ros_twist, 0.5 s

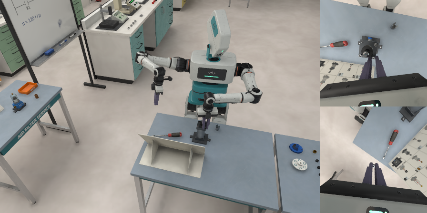R 375 -373 261, 6 -12 -99, 92 40 0, 9. L 464 -5 163, 0 0 -100, -23 97 0, 14. Base. Camera 1636 -54 1348, -74 -17 -65, -20 98 -3

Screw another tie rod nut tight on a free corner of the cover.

right_twist: {linear: {x: 0.018, y: 0.184, z: -0.015}, angular: {x: 0.03, y: 0.00, z: -0.56}}
right_gripper: {position: 0.000}
left_twist: {linear: {x: -0.020, y: 0.082, z: 0.090}, angular: {x: 0.00, y: 0.00, z: 0.20}}
left_gripper: {position: 0.014}
cmd_vel: {linear: {x: 0.000, y: 0.000}, angular: {z: 0.000}}
